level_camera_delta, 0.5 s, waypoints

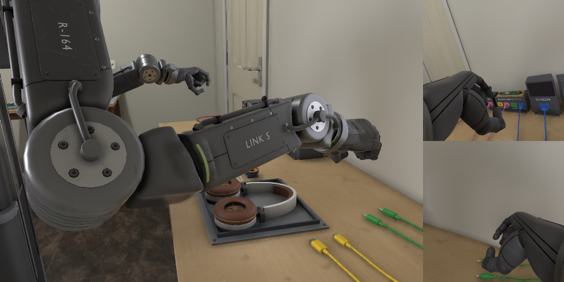R 254 201 551, 29 79 54, 92 -38 7, 8, tips 14 24 90, 15 54 90, 5 37 61, -8 34 55, -18 33 49. L -22 137 1048, 67 74 4, -51 50 -70, 12, tips 14 -22 91, 14 -56 92, 6 -36 62, -8 -34 55, -18 -32 50. Base. Camera 343, -1 29 96, 100 4 0

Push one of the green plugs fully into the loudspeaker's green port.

R556564466492468533505t500497501i499504502m500500501r500500501l500500501 L501500500500500500499t500499500i500500500m500500500l500500500 B500500500
